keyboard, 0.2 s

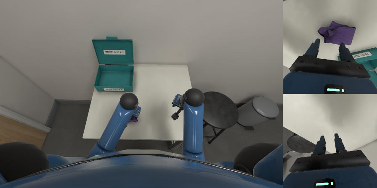R 206 664 304, -1 96 27, -88 -13 45, 32. L -56 704 282, -2 98 18, -88 -10 46, 64. Base. Head 0 60. Camera 1600, 0 87 50, 100 0 0

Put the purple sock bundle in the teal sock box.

L> d3 f12 k2 j1 z14
